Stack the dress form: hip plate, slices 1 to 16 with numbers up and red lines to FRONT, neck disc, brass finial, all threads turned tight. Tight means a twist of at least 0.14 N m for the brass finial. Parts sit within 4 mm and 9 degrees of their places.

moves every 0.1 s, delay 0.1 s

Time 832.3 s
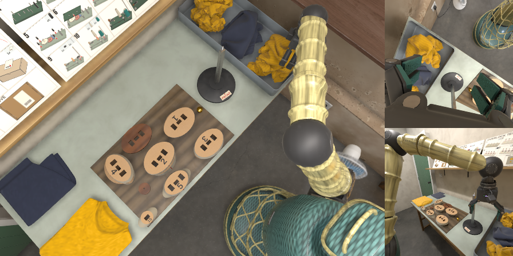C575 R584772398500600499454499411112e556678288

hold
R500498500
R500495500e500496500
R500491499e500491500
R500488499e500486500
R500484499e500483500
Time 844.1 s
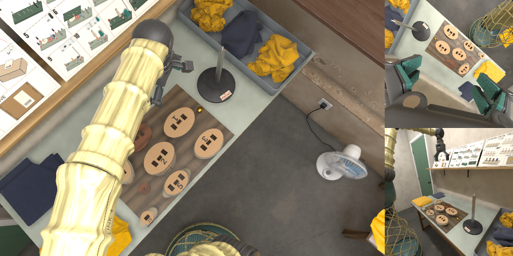C575 R472699334499600499460499408112e451605222

B500500420
B500500422
B500500425
B500500429
B500500432
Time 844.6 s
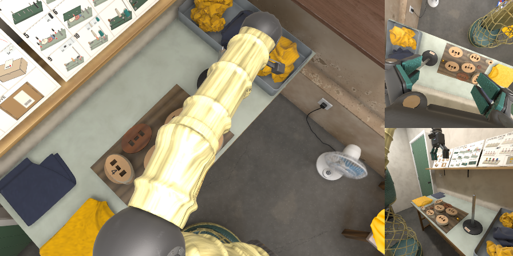C575 R527699337499600499434499425112e474605236

B500500436
B500500440
B500500446
R498499500 B500500451
B500500456
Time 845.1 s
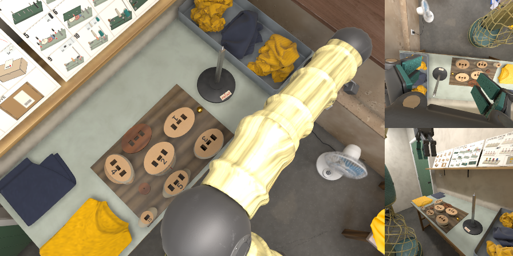C575 R570699327499600500418499442112e494605242

B500500461
R499500499 B500500467
B500500474
B500500480
R498499500 B500500486
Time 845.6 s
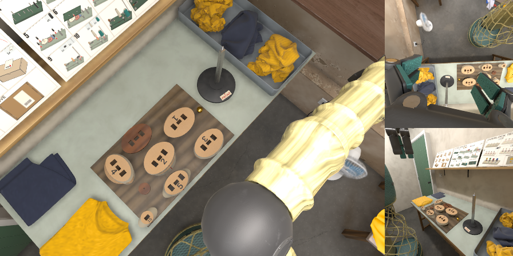C575 R592699318499600500411499454112e506605244

R498499501 B500500493
hold
R499500500
hold
hold
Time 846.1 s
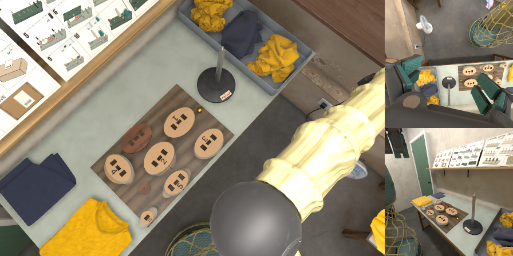C575 R597699315499600500410499457112e508605244

hold
R499500500
R497501503499498500500
R494503506498496499500
R492506509496494498500
R488508512495491498500
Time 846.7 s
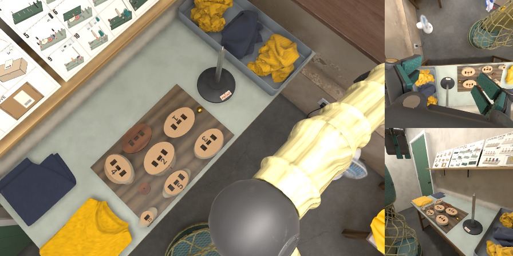C575 R595699317500600498411499454112e508605244

R485510515494489498500
R483512517493487498500
R480515519492485498500
R476519521491483498500e491514519
R472521524490482498500
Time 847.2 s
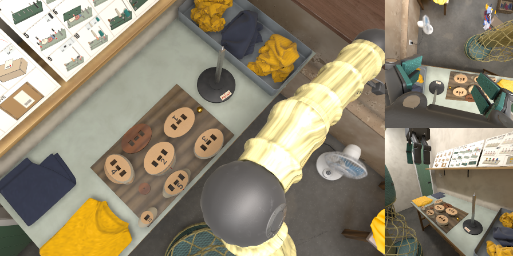C575 R586707326506599485426494433112e505610251

R469524525489480498500
R466528525488478498500
R463531525487477499500
R459535526486476500500
R456539526485475500500
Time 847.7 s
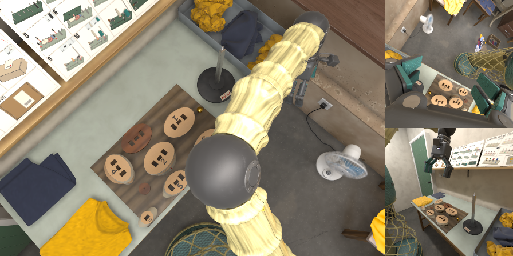C575 R568722340520592467458478412112e499620263

R453542524484474500500
R449545521484473501500
R446548519484473503500e490530524
R444550516483472504500e492531525
R443553513483472504500e491534524
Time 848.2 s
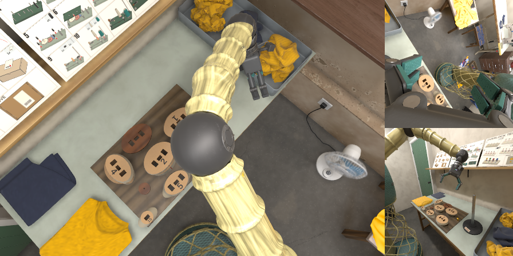C575 R540746352539580454505449414112e492636278

R440555510483472505500e490537523
R437556506482473506500e490538522
R436555502482473507500e490539521
R436555498483473508500e491540519
R435554494483475509500e492541517
